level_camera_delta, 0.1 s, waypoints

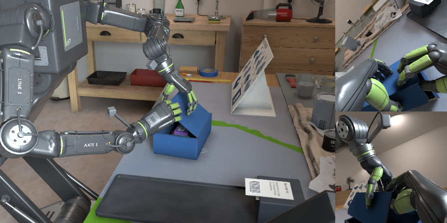R 12 449 1100, 45 25 86, 66 -74 -13, 2, tips 12 39 123, 26 54 125, 4 56 123, -13 57 121, -28 56 109. L 34 463 1136, -11 99 3, -97 -12 21, 72, tips 14 -1 124, 21 -86 125, 4 -89 125, -13 -84 121, -27 -86 109. Base. Camera 1324, 0 38 92, 100 0 0

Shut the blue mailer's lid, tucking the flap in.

R498500502500500500498t508532484i495489495m501493496r500497499l499499500 L504503499500500500485t501489500i500502500m500502500r500501500l500500500 B500500500
